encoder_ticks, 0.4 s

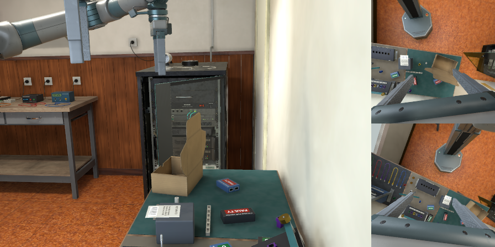R joints 126 51 -97 120 -60 97 -111, 459 -251 1399, 0 0 -100, 0 100 0, 128. L joints 108 33 -94 84 104 -97 52, 668 204 1331, 0 0 -100, 0 100 0, 128. Torso joints 913. Base. Camera 554 -1036 1418, 15 96 -22, 99 -17 -3
3486,2627,946,3411,1370,3155,791,128,3274,2423,979,3005,3233,942,2635,128,913,0,0,2048

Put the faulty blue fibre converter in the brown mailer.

3483,2616,944,3402,1369,3153,791,128,3270,2424,979,2994,3232,942,2623,128,913,14,17,2051
